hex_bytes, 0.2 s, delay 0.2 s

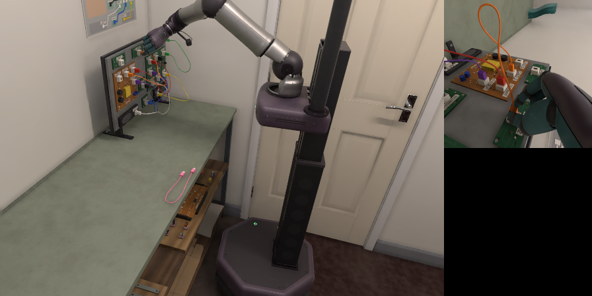R -324 454 1504, -77 61 17, -16 8 -98, 0, tips 18 37 124, 18 56 125, 6 45 63, -10 43 56, -22 42 51. Base. Camera 1667, 4 53 85, 100 -7 0

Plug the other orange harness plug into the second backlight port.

800800800800800800F267FD7C48017F8838802800800800800800800800800800800800800
